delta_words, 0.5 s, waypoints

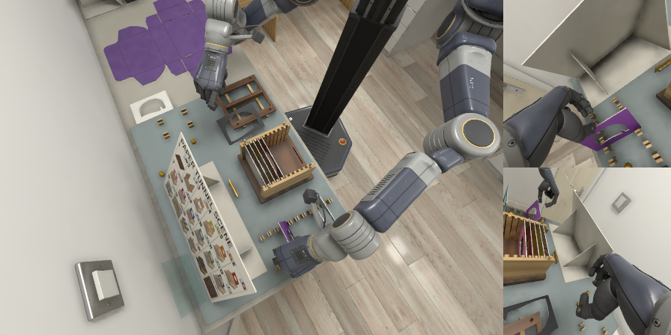R -107 586 410, -7 98 -17, -27 -18 -95, 22, tips 16 21 106, 17 73 107, 6 43 74, -10 40 66, -21 39 60. L 92 665 -2, 8 100 5, 90 -9 43, 17, tips 15 -31 124, 23 -63 125, 6 -63 125, -10 -40 66, -22 -39 59. Base. Camera 813, -1 94 33, 100 1 0

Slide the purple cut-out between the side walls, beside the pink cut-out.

R right 0 open 1t500500500i500500500m500500499r500500499l500500500 L right 14 down 35 away 6 tipnear 1 ccw 1t500501500i500500500m500500500r500500500l500500500 B500500500
